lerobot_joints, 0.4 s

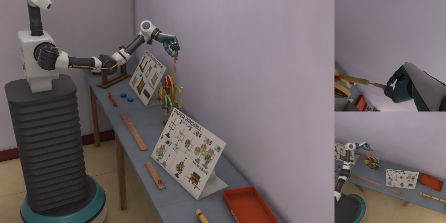R joints 69 -7 58 -54 -81 -19, 670 -323 1230, -5 -80 -59, 99 -12 8, 0, tips 15 35 125, 16 56 126, 6 44 71, -10 41 63, -21 40 57. Torso joints 369. Base. Camera -218 -2076 1917, 38 80 -47, 90 -43 1
{"j1.pos": 68.9, "j2.pos": -7.0, "j3.pos": 57.5, "j4.pos": -53.5, "j5.pos": -80.7, "j6.pos": -18.5, "grip.pos": 0, "thumb_x.pos": 14.7, "thumb_y.pos": 35.2, "thumb_z.pos": 124.6, "index_x.pos": 15.9, "index_y.pos": 56.0, "index_z.pos": 126.1, "middle_x.pos": 6.5, "middle_y.pos": 43.9, "middle_z.pos": 70.8, "ring_x.pos": -9.7, "ring_y.pos": 41.1, "ring_z.pos": 62.9, "little_x.pos": -21.4, "little_y.pos": 39.7, "little_z.pos": 57.1, "t1.pos": 369.3, "forward.pos": 0.0, "left.pos": 0.0, "turn_left.pos": 0.0}

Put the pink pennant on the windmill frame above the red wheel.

{"j1.pos": 68.7, "j2.pos": -7.4, "j3.pos": 57.9, "j4.pos": -53.8, "j5.pos": -80.9, "j6.pos": -18.6, "grip.pos": 0, "thumb_x.pos": 15.0, "thumb_y.pos": 38.4, "thumb_z.pos": 123.7, "index_x.pos": 16.3, "index_y.pos": 52.7, "index_z.pos": 125.0, "middle_x.pos": 6.5, "middle_y.pos": 43.9, "middle_z.pos": 70.9, "ring_x.pos": -9.7, "ring_y.pos": 40.8, "ring_z.pos": 62.7, "little_x.pos": -20.9, "little_y.pos": 39.6, "little_z.pos": 56.7, "t1.pos": 369.3, "forward.pos": 0.1, "left.pos": 0.0, "turn_left.pos": 0.0}
